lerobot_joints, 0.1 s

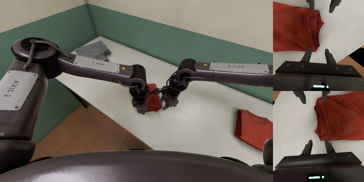R joints 97 47 -115 111 -63 1 51, 428 -164 72, -1 13 -99, 98 20 2, 42. L joints 94 12 -110 103 -63 -3 101, 400 -34 73, 4 -12 -99, -98 -20 -2, 45. Torso joints 737. Base. Head 0 54. Camera 129 -1 638, 58 0 -82, 0 -100 0
{"right_j1.pos": 96.5, "right_j2.pos": 46.6, "right_j3.pos": -114.6, "right_j4.pos": 111.0, "right_j5.pos": -63.3, "right_j6.pos": 0.7, "right_j7.pos": 51.3, "right_grip.pos": 38, "left_j1.pos": 94.4, "left_j2.pos": 11.7, "left_j3.pos": -110.4, "left_j4.pos": 102.5, "left_j5.pos": -63.3, "left_j6.pos": -2.5, "left_j7.pos": 101.1, "left_grip.pos": 41, "t1.pos": 737.0, "forward.pos": 0.0, "left.pos": 0.0, "turn_left.pos": 0.0, "pan.pos": 0.0, "tilt.pos": 54.4}

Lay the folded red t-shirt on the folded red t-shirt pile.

{"right_j1.pos": 95.7, "right_j2.pos": 46.0, "right_j3.pos": -114.8, "right_j4.pos": 110.1, "right_j5.pos": -62.0, "right_j6.pos": -0.9, "right_j7.pos": 50.7, "right_grip.pos": 47, "left_j1.pos": 94.0, "left_j2.pos": 10.4, "left_j3.pos": -111.3, "left_j4.pos": 101.3, "left_j5.pos": -62.9, "left_j6.pos": -4.6, "left_j7.pos": 100.9, "left_grip.pos": 45, "t1.pos": 737.0, "forward.pos": 0.0, "left.pos": 0.0, "turn_left.pos": 0.0, "pan.pos": 0.0, "tilt.pos": 54.3}
